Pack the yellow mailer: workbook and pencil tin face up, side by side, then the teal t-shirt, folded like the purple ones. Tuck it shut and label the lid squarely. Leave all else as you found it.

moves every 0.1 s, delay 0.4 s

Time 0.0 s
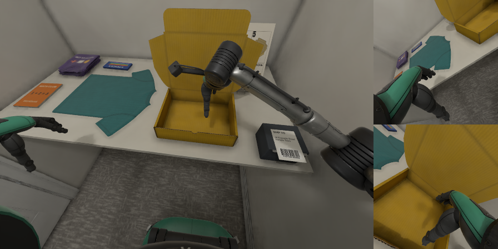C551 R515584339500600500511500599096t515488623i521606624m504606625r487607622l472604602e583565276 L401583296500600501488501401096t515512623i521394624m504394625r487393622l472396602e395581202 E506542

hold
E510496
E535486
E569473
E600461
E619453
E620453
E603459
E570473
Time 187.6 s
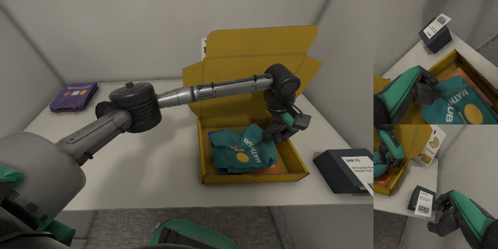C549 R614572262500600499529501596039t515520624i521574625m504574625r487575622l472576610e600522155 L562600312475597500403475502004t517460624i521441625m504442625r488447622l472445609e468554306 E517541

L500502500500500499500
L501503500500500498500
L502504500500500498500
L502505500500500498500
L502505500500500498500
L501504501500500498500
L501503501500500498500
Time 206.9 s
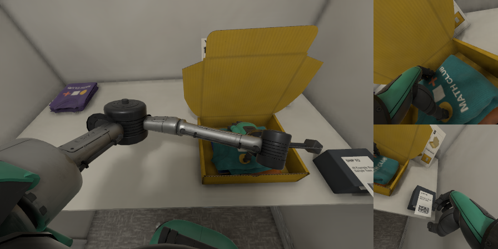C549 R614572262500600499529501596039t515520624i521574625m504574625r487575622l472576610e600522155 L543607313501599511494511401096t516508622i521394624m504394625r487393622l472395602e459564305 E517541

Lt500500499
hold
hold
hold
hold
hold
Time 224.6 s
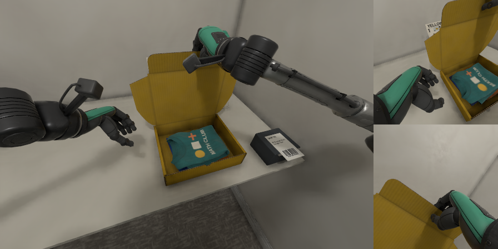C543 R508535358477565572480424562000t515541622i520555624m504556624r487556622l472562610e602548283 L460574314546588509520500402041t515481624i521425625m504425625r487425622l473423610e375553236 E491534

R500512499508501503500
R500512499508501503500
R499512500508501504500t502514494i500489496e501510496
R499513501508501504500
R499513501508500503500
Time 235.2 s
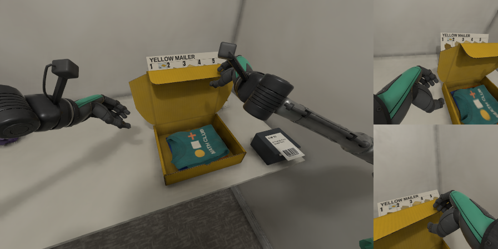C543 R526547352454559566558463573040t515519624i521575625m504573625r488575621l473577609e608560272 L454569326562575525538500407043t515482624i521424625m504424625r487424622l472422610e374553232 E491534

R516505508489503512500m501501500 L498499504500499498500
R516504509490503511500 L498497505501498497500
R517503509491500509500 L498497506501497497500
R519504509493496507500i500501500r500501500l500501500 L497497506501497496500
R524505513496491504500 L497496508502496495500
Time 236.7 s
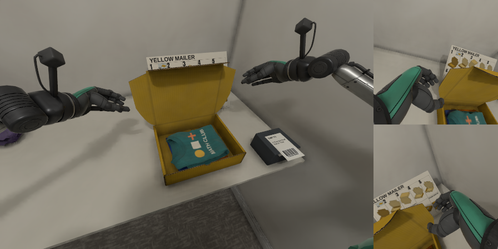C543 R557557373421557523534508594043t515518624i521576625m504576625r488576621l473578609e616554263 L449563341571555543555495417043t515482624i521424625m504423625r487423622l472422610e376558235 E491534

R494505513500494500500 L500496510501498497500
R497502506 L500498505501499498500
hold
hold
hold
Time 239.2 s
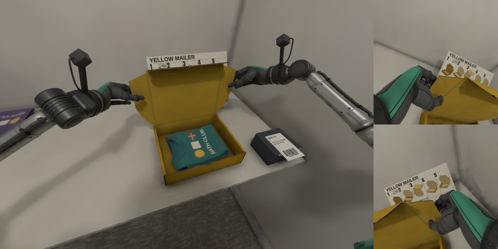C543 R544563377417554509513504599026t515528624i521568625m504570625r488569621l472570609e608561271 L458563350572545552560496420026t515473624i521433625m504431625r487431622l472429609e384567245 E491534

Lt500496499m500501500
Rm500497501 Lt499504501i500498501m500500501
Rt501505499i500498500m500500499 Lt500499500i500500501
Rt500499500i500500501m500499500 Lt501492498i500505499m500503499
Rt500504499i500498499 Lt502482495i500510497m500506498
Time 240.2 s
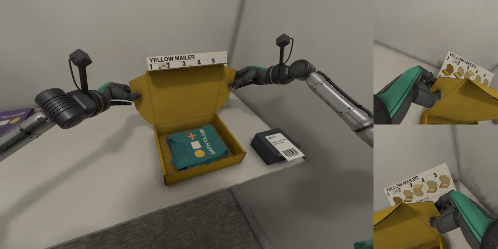C543 R544563377417554509513504599017t515532624i521563625m504564625r488565621l472567609e608561271 L458563350572545552560496420001t516457620i521443623m504439624r487435622l472433609e384567245 E491534

Rt500506499i500497500r500499500l500496500 Lt501490496i500506498m500503499r500505498
Rr500499500
Ri500498500m500499500 Lt502488495i500506498m500503499r501504499l500501500
Rt500502499i500498499m500498499 Ll500501500
Li500507498
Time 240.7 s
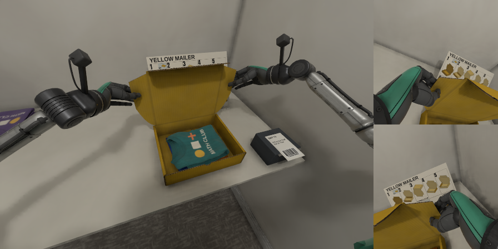C543 R544563377417554509513504599009t515536623i521560625m504562625r488563622l472562609e608561271 L458563350572545552560496420000t516457621i521444623m504441624r487438622l473441610e384567245 E491534

Rt500502500i500498500m500498500 Lm500504500l500501500
Rt500503500i500499500m500498500l500497500 Lt501489496
Rt501504499i500498499r500499500 Ll500501500
Rt501505498i500497499m500497499l500497500 Lt501490497i499506498l500502500
Rt501506498i500497499m500496499r500498499 Lt501492498i499505499
Rt501506498i500496499 Lt502487495i499508497m501504498
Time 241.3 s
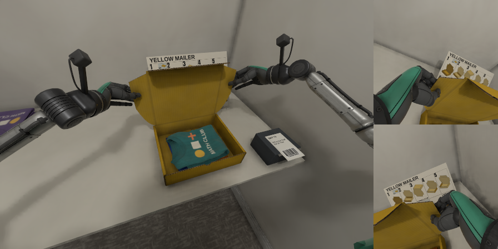C543 R544563377417554509513504599004t515540622i521557624m504561625r488563622l472560609e608561271 L458563350572545552560496420000t516457621i521445624m504441624r488438622l473442609e384567245 E491534

Rt501507498m500496499r500498499 Lt502486494
Rt501508497i500496499l500499500 Lt502485494i500510497m501506498l500501500
Rt501510496i500495498m500495498
Rt501511496i499494498 Li499510496
Rt501511496m500494498
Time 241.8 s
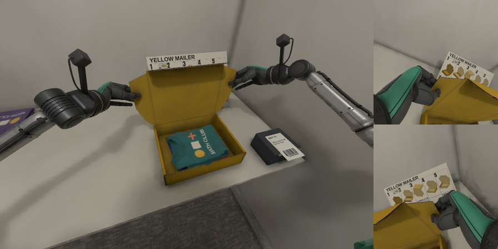C543 R544563377417555509513504599001t516542622i521555624m504559625r488562621l472557609e608561271 L458563350572545552560496420000t516457622i521445624m504441625r488438622l473444609e384567245 E491534

Rt502512495i499493498
Rt502514494l500499500
Rt502515494i500492497m501493497r500498500
hold
Ri500491497
Rr500497499
hold
R500500499500502500500 L502500499500498500500
R500500497500505500500 L503500498500494500500
R500500495500508500500 L504500496499491500500
R499499494500509500500 L504499495499490501500
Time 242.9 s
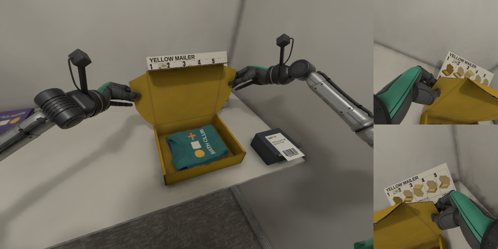C543 R544563377417554509514504599000t515543622i521554625m505559625r487561621l472555609e608561271 L458563350572545553560496420000t516457622i520445625m505442625r488439622l472445609e384567245 E491534

R499499494500509500500 L504499496500490501500
R499499494500509500500t503516494i499491496m500492497l501499500 L504500496500490500500
R498499494500509500500 L505500496500490500500e509505510
R497499494500508500500 L505499496500490500500
R497499494500508500500 L505499496499491500500
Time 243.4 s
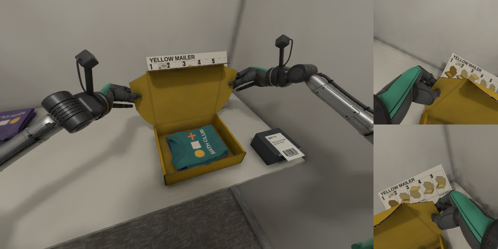C543 R544563375419555522528504596000t515543622i521554625m505559625r487562621l472555609e612559267 L459563349562546563572497431000t516457622i520445624m505442625r488438623l472445609e387570247 E491534

R497499494500509500500i499490496m500490496 L506500496499491500500
R496499494500509500500 L507500496500490500500
R495499494500508500500 L507499497500490500500t504486493m500507496r500506498
R495499494500508500500 L507499497499491500500
R494499494500509500500 L507499497499491500500
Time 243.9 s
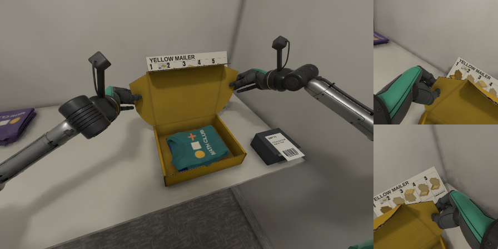C543 R545563373424555535544503590000t514543622i521555625m504560626r487562621l473554609e614558264 L460563347550546573583497445000t515456622i520445625m505441626r488436623l472445609e392573252 E491534

R494499494500508500500 L507499498500491500500
R494499494500507500500e498502502 L508499498500492500500
R494499495500506501500 L508499498500493500500
R494499495500505501500t504514494i500488495m500489495r501497500 L507499498500494500500
R494500495500504501500 L507499498500495500500
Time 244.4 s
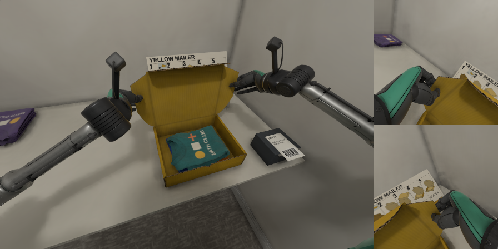C543 R544563371431556545556502583000t514544622i520555625m504560626r487562621l473554609e614560263 L461563346538547580591498458000t516456621i520444625m504441625r487437623l472445609e400576258 E491534

R493499495500504500500 L507499498500495500500
R493499495500504500500 L507499498500495500500
R494499495500504501500 L507499499500495499500
R494499495500504501500 L507499499500495499500e510498509
R494499496500505500500 L507499499500495500500t503487495i500512496r500501500
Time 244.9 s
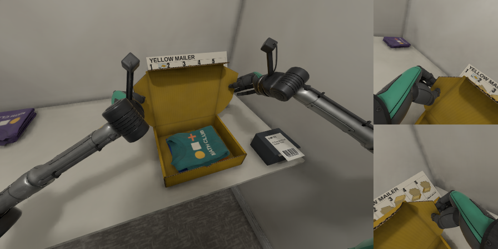C543 R543563369436556553565502576000t515544622i522555625m503559626r487561622l473554609e613561264 L464563345528547584595498470000t517456621i520443625m504442624r487440622l472445609e406577262 E491534

R494499496500504500500 L507499499500496500500
R494499496500504500500 L506499500500496500500
R494499496500504500500 L506499499500495500500
R494499496500504501500 L507499499500495500500t502487494i499513494m500506498
R495499497500503501500 L506499500500496500500r501504499
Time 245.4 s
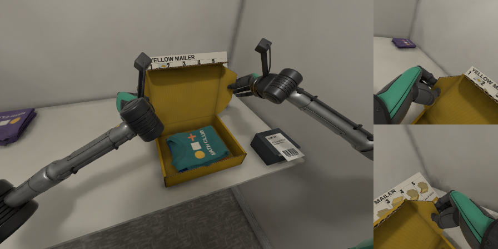C543 R542563368441556558571502571000t516544623i522555625m503558625r488560621l473554609e611563266 L466563344521547586597498478000t517456622i521443625m504442624r487441622l472445609e411577266 E491534

R496499498t502514494i498487495m501493497r500498499
hold
R497499499500500500500
hold
hold
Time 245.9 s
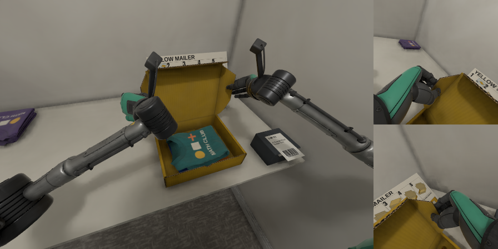C543 R540563367445556561575502566000t516543623i521556625m504557625r488559621l473554609e609565268 L467563344514547587599498485000t517456622i521443625m504443624r488443622l472445609e416577269 E491534

hold
R497499499t501507497i500493497m500496498r500499500 L503499500t501493497i500507498m500502499r500501500
R495499497t500501500i500499500m500499500r500500501 L505499499t500499500i500501500m500501500r500500501
R494499496t500499500i500501500m500501500r500501500l500501500 L506499499500501500500t500501500i500499500m500499500r500499500l500499500
R495499496 L506499499i500501500
R495499496500499500500t500499500i500500499m500501500r500502499l500502500 L506499499500501500500i500501499r500499499l500498500
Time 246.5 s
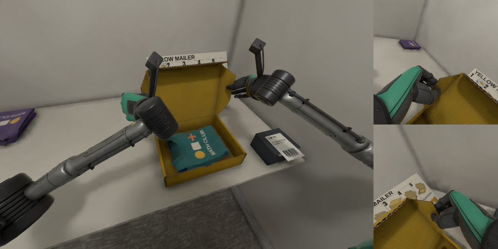C543 R540563367445556562576502566000t516543623i520556625m504557625r488558621l473554609e609565268 L467563344514547587599498485000t517456622i521443625m504443624r488443622l472445609e416577269 E491534

R494499496t500499500i500498499m500499499r500501500l500501500 L507499499l500499500
R494500495t500493500i500503499m500504499r500506500l500507500 L507499499500501500500t500508501i500497499m500495500r500493500l500493500
R494499495t500495500i500500499m500502499r500503501l500507500 L507499499t499507501i500499499m500497499r500496500
R493499495500499500500t500489501i500505499m501508499r500508501l500510500 L508499498500502500500t499513501i500494499m500491499r500492500l500492500
R492499495t500493501i500501499m501504499r500504501l500506500 L508499498t499507501i500499499m500496499r500497500l500494500
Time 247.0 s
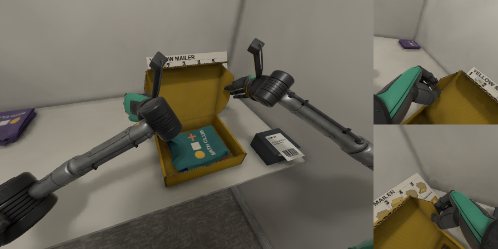C543 R538563364445556562575502566004t516541623i520561626m504560625r488560621l473556609e608566268 L470563343515547587599498484003t517457622i521438626m504440625r488441621l472443609e418577270 E491534

R492499494t500489501i501506499m501509499r500509500l500509500 L508499499t499511501i500495499m500491500r500493500l501491500
R493499494500499500500t500494501i501501499m500505500r500504500l500505500 L508499499l500493500
R493499495t500491501i501504499m500508500r500507500l500508500 L508499500501501500500t499508501i500497499m500492500r500494500l500493500
R494499496m500505500r500503500l500505500 L507499500
R494499497500498500500r500501500 L506499500500502499500
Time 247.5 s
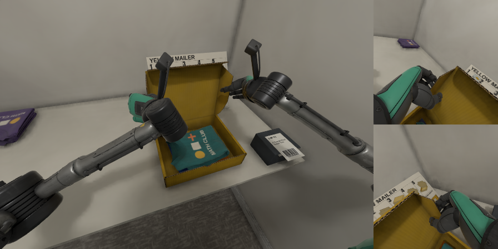C543 R536563362445556561575502566025t516530624i520571625m504570625r488569622l473567609e607566268 L474563343516547587598498483027t516470624i521428625m504430625r488433621l473432610e420577271 E491534

R494499498i500496500 L505499500i501505500m500502501
R494499498i500493500m500497501e500498502 L505499501t500501500i501507500m500504501
R494499497i500492500m500496501 L506499501500501500500i501509500m500505500
R495499498i501491500m500495501r500499500 L506499501i500510500
R494499498i501491500m500497500 L505499501500502500500i500510500m500503500
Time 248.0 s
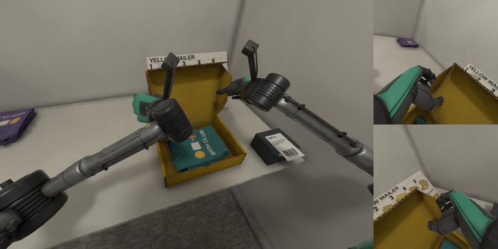C543 R533563361444556560574502567042t515522625i521579625m504578625r488574622l473575609e607567269 L477563342518547586598498481042t515478625i521420625m504422625r488427622l472426610e422577271 E491534

R494499498i500491499 L505499501i500510499
R494499498i500491499m500499500 L505500501i500511499m500501500
R494499499500498501500 L506500501i500511499
R494499499i500491499 L506499502500502500500i500511499
R494499499 L506499502i500510498
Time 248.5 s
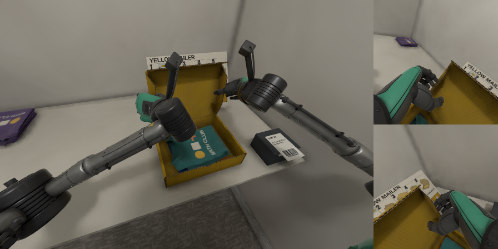C543 R531563360444556560574502567038t515521625i521575626m504573626r488573622l473575609e606567270 L479563343519547586598498480038t515478624i521423626m504427626r488427622l472426610e424577272 E491534

R494500499i500491498 L504500502
hold
L502500501
Ri500496499 Li500503499
Li500502500
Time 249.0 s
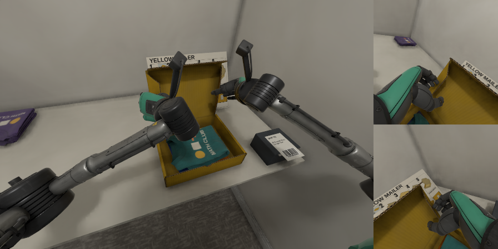C543 R529563359442556560573503568035t515521625i521571625m504573626r488573622l473575609e605568271 L481563344520547586598498479034t515479625i521431625m504428625r488427621l472426610e425577272 E491534

Li500501500
Ri500498500 Li499500500
L500500501i500499500
Ri500499500 Li500499500
Li500499500
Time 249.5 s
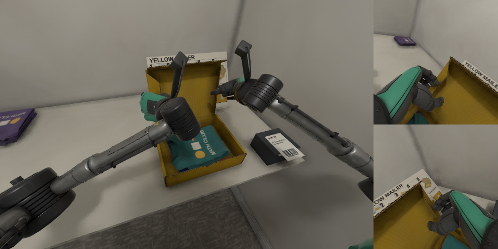C543 R528563359442556560573503568035t515521625i521570625m504573626r488573622l473575609e604568271 L481562344520547586598498478034t515479625i521430625m504428625r488427622l472426610e426577273 E491534

R499500500
Ri500498500
Ri500498500
Li500500501
hold
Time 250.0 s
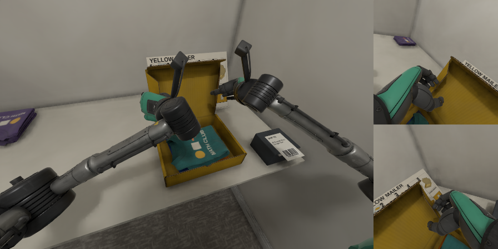C543 R528563359442556560573503568036t515521625i521571625m504573626r488573622l473575609e604568271 L481562344520547586598498478036t515479625i521427625m504428625r488427622l472426610e425577273 E491534

Ri500498499
Li501501500
R501499500500499499500i499499499r500501500 L499499499500501500500t500501500r500499500l500499500
R505498500498497499500 L496498497498503500500
R510496500495496498500t500498500i499500500m500502500r500502500l500502500 L491497494496504499500t500502500i500499499m500498500r500498500l500498500
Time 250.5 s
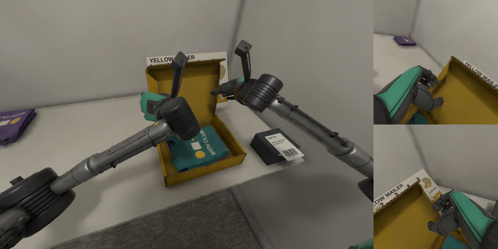C543 R528563359442556560573503568036t515521625i521572626m504573626r488573622l473575609e604568271 L481562344520547586598498478037t515479625i521426626m504428625r488427622l472426610e425577273 E491534

R516495500493494497500 L487495492495506498500
R518495501493491497500l500502500 L484496492494507498500t500502500i500498499m500498500l500498500
R517497504495489498500i501500500r500501500 L483498493495509499500
R516499505496488498500t500498500m500501500r500501500l500501500 L484500495497511499500i500499500m500499500r500499500l500498500
R515501506497488498500i501501500 L484501497498512500500
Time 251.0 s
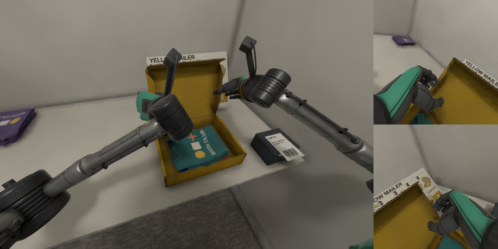C543 R533562359440562551568505573039t515520625i520574625m504574626r488575622l473577609e608564269 L477561341527552581596494472040t515480624i521425625m504426625r488425622l472424610e421578271 E491534

R514501506498488499500r500501500l500501500 L484502497498511500500t500501500i500499500m500499500r500499500
R514502506498488499500i500502500m500501499l500501500 L485502498499511499500m500499500r500499500
R514502506498488498500r500501500l500501500 L486503498499512499500t500502500i500500501m500499500r500499500l500499500
R513502506498488498500t500499500r500501500l500501500 L487503498499512500500m500499500e474496480
R512502506499487499500i500501500m500501500r500501500l500501500 L487503499499512500500m500499500r500499500e475494480
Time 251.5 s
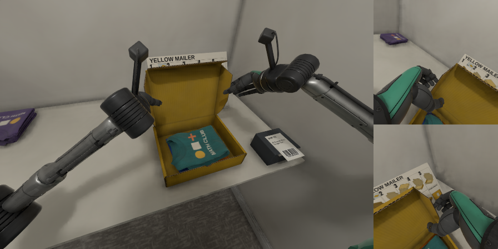C543 R541562361433567532550509586042t515518625i521575625m504575626r488576622l473578609e614558264 L469562339543556571588491454043t515482624i521423625m504425625r488424622l472422610e409579262 E491534

R511503507499487499500r500501500l500501500 L486503500499512500500e477494479
R511503508499488499500t500499499i500501500m500501500r500501500l500501500 L486503500499512499500m500499500r500499500l500499500e478493478
R510504509499488499500l500501500 L486504501499512499500
R510505510499488498500t500499500i500501500m500501500r500501500l500501500 L486505503499512500500t500501500i500499499m500499500r500499500
R508505510499488498500t500499500 L487505504499512500500
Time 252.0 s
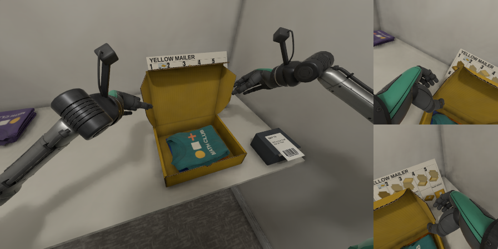C543 R547563364429569516531510595044t515517625i521577625m504576625r487577622l472579609e615555263 L464563338556557560577490437045t515483624i521423626m504423625r488423622l472421610e395578251 E491534

R505505510499488498500t500499500i500501500m500501500r500501500l500501500 L489505505499512500500m500499500r500499500l500499500
R502506510499487499500t500499500 L491505506500512499500t501501500i500499500
R500506510499487499500m500501500r500501500l500501500 L494506508500512499500r500499500
R497507510499488498500 L496506511500512500500
R494507511500488498500t500499500i500501500r500501500l500501500 L497506513500511500500t500501500i500499500m500499500r500499500l500499500
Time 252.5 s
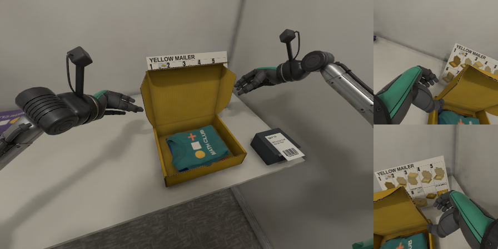C543 R551566368430571496506512599047t515516624i521578625m504578625r487578622l472580609e611558269 L457566339570557543559489420047t514484624i521422625m504422625r488422621l472420610e386573242 E491534

R491507513500488498500 L498507515500511500500
R490508514500488499500m500501500 L499506517500511500500t500501500r500499500
R489507513500489499500 L500506517500510500500
R490506511500491499500 L501506514500508500500
R492504508501494499500 L502504510500506500500
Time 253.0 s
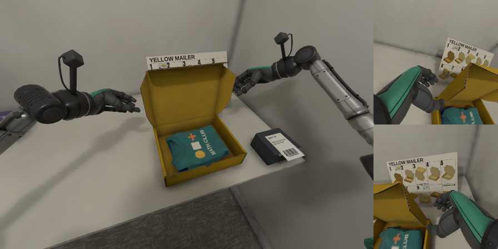C543 R548569374434573479483513598049t515515624i521579625m504578625r487579622l472581609e601560280 L456570345578557527540488409049t515485624i521421625m504421625r488421621l472419610e385571242 E491534

R495502505501496499500 L502502507500504500500
hold
R500500500
hold
hold
